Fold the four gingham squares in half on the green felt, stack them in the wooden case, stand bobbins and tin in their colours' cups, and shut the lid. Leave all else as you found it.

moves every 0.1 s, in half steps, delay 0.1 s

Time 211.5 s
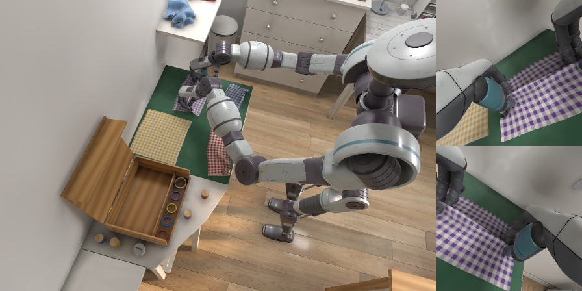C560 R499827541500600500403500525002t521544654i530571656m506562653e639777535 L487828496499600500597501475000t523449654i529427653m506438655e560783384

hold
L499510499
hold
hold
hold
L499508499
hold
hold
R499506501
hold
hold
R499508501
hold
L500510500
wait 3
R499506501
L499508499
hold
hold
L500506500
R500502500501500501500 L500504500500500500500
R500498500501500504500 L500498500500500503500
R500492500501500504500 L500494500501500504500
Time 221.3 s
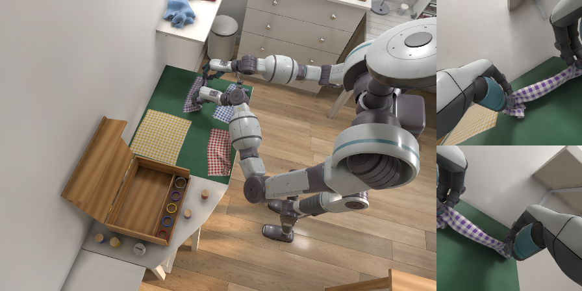C560 R512818537453588512415452522000t521549652i529567655m506562653e675788525 L501818493453588512585548478000t524447653i529427653m506438656e571796367

R524510492499500499500 L524510492
R524512492 L523510494
R523512494 L521512495500500497500e507506496
R523512494500500497500 L521514495e506506494
R521512495 L521514495e508506494
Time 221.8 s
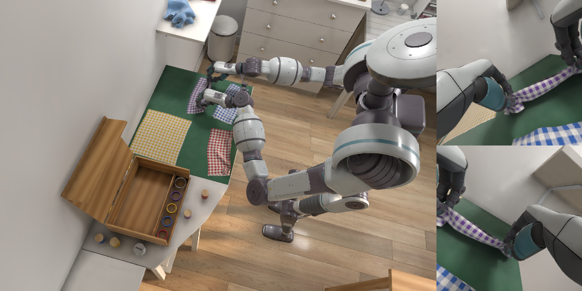C560 R519821536454588512415453522000t521549652i529567655m506562653e681789524 L507821491455588512585547478000t524447653i529427653m506438656e573798365

R518512495 L521512495e511506494
R517514494 L518510495
R513510496 L513510496499500499500
R510508498 L508508497
R506504500 L504504499
